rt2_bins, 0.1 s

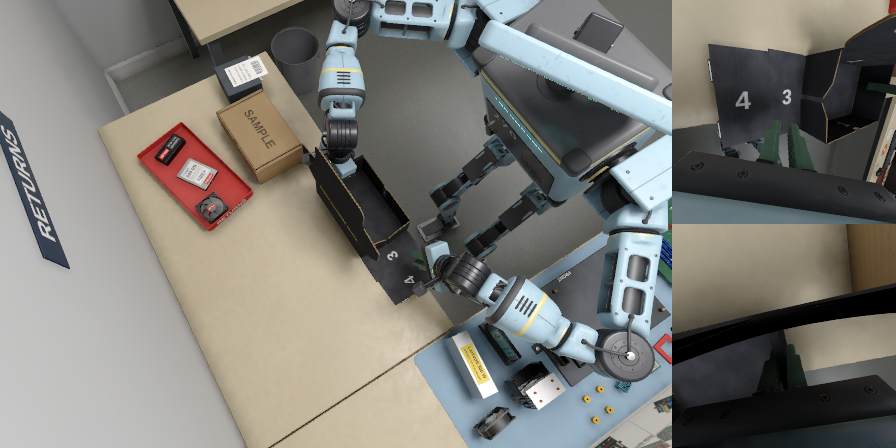R 518 -213 866, 10 -1 -99, 4 -100 1, 9. L 456 109 894, 9 -54 -84, -17 -84 52, 13. Base. Camera 789 270 1958, -18 -31 -94, -87 50 0

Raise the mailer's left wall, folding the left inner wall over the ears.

0 128 128 128 128 128 128 254 120 135 127 129 115 104 141 128 128 128
